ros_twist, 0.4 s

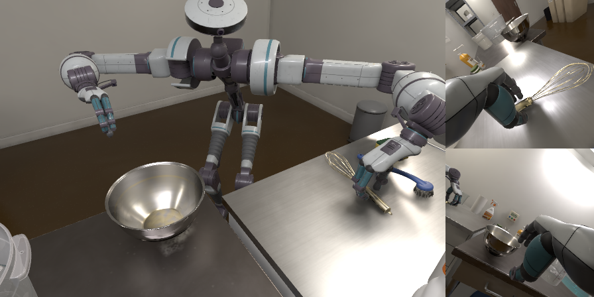R 668 -226 154, 44 44 -78, 55 56 62, 69, tips 21 13 153, 30 103 155, 6 103 154. L 621 581 30, 0 0 -100, -61 79 0, 36, tips 22 -30 153, 30 -86 155, 6 -87 154. Camera 1346 365 616, -79 -25 -56, -27 96 -4

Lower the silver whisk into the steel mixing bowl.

right_twist: {linear: {x: 0.000, y: 0.000, z: 0.000}, angular: {x: 0.00, y: 0.00, z: 0.00}}
right_gripper: {position: 0.070}
right_thumb: {thumb_x: 0.000, thumb_y: 0.000, thumb_z: 0.000}
right_index: {index_x: 0.000, index_y: 0.000, index_z: 0.000}
right_middle: {middle_x: 0.000, middle_y: 0.000, middle_z: 0.000}
left_twist: {linear: {x: 0.000, y: 0.000, z: -0.025}, angular: {x: 0.00, y: 0.00, z: 0.00}}
left_gripper: {position: 0.029}
left_thumb: {thumb_x: 0.000, thumb_y: -0.013, thumb_z: -0.003}
left_index: {index_x: 0.000, index_y: 0.010, index_z: -0.003}
left_middle: {middle_x: 0.000, middle_y: 0.004, middle_z: -0.003}
